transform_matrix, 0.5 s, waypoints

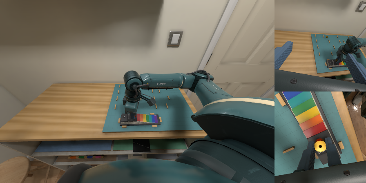R 359 -176 70, 1 0 -100, -74 68 -1, 22. L 344 134 422, 63 -66 -41, -72 -70 3, 110. Base. Head -31 40. Camera 102 -44 467, 66 -39 -64, -51 -86 0
right matrix: -0.677 -0.736 0.012 0.359 -0.736 0.677 -0.002 -0.176 -0.006 -0.010 -1.000 0.070; gripper: 0.022
left matrix: 0.305 -0.718 0.626 0.344 -0.274 -0.696 -0.664 0.134 0.912 0.031 -0.409 0.422; gripper: 0.110
base: 0.000 0.000 0.000
head: -0.537 0.698

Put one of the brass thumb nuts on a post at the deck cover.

right matrix: -0.677 -0.736 0.012 0.359 -0.736 0.677 -0.002 -0.176 -0.007 -0.010 -1.000 0.066; gripper: 0.010
head: -0.534 0.699
